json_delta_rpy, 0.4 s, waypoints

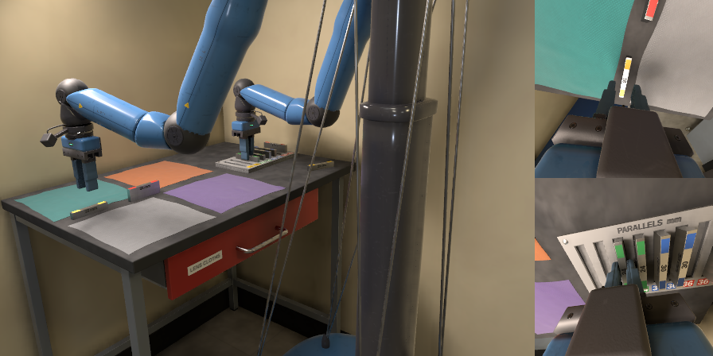R 523 -235 831, 0 0 -100, 1 -100 0, 14. L 538 346 877, 0 0 -100, -100 -5 0, 30. Base. Camera -506 885 1210, 62 -73 -29, -77 -64 -3

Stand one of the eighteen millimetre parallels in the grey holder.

{"right": {"position": {"x": -0.6, "y": 0.0, "z": 3.0}, "rotation": {"roll": 0.0, "pitch": -0.1, "yaw": 0.0}, "grip": 0.28}, "left": {"position": {"x": 0.0, "y": -0.1, "z": 0.1}}}
